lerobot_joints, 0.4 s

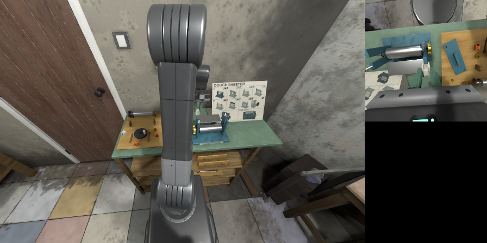R joints 12 24 90 0 66 -11, 480 -151 218, 1 0 -100, 1 100 1, 20. Torso joints 459. Base. Head -5 44. Camera -88 -8 684, 71 -7 -70, -9 -100 0
{"j1.pos": 11.6, "j2.pos": 24.1, "j3.pos": 89.6, "j4.pos": 0.4, "j5.pos": 65.9, "j6.pos": -11.2, "grip.pos": 18, "t1.pos": 459.5, "forward.pos": 0.0, "left.pos": 0.0, "turn_left.pos": 0.0, "pan.pos": -5.3, "tilt.pos": 44.4}

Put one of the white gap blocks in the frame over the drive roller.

{"j1.pos": 23.6, "j2.pos": 25.7, "j3.pos": 85.7, "j4.pos": 0.2, "j5.pos": 68.6, "j6.pos": -24.2, "grip.pos": 0, "t1.pos": 459.5, "forward.pos": 0.0, "left.pos": 0.0, "turn_left.pos": 0.0, "pan.pos": -5.3, "tilt.pos": 44.4}
